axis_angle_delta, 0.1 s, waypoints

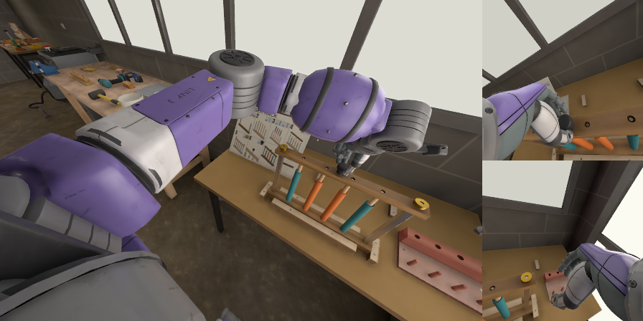R 465 -252 376, 19 23 -95, 76 -64 0, 44, tips 15 17 124, 24 76 125, 6 76 126, -10 40 66. L 535 1 322, 0 0 -100, -92 -38 0, 35, tips 15 -22 124, 24 -72 125, 6 -72 125, -10 -40 65. Base. Head 37 44. Camera 86 49 666, 58 43 -70, 60 -80 0

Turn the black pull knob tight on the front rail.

right position: 0.1 0.1 0.0; rotation: -0.47 0.88 0.01 0.2; gripper: 4.6; thumb: 0.0 0.0 0.0; index: 0.0 0.0 0.0; middle: 0.0 0.0 0.0; ring: 0.0 0.1 -0.1
left position: 0.0 0.0 -0.1; rotation: 0.01 0.00 1.00 37.7; gripper: 3.4; thumb: 0.0 -0.2 0.0; index: 0.0 0.1 0.0; middle: 0.0 0.1 0.0; ring: 0.0 0.0 -0.1
base: 0.0 0.0 0.0
head: -0.3 0.0
